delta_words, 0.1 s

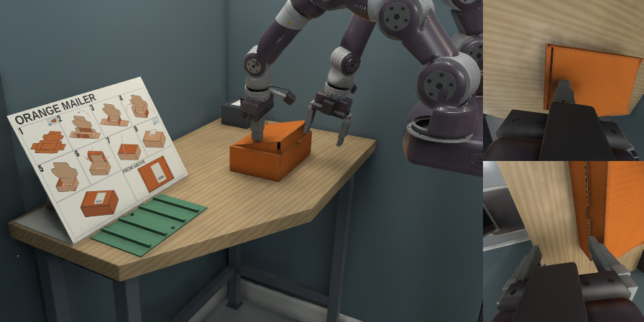R 242 484 1360, -17 98 10, -85 -20 48, 94. L 49 469 1310, 2 97 23, 50 -21 84, 0. Base. Camera 582, 0 39 92, 100 -1 0

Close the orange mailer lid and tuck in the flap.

R right 31 up 22 away 9 tipnear 1 tipright 1 L right 3 down 14 near 2 tipaway 0
